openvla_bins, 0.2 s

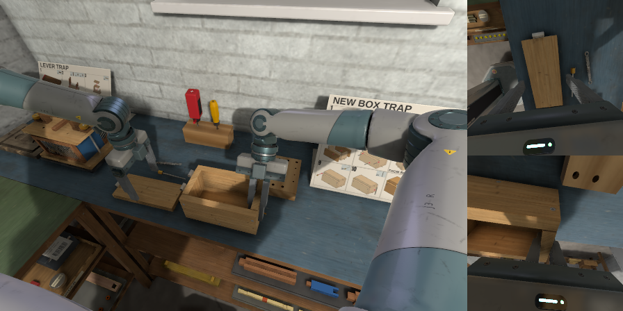R 61 165 650, -9 96 26, 95 16 -26, 19. L -286 84 747, 4 71 70, 27 -69 68, 110. Base. Camera 636, -4 -71 -70

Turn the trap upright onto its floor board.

129 132 131 129 127 129 0 128 128 128 128 128 128 219 128 128 128
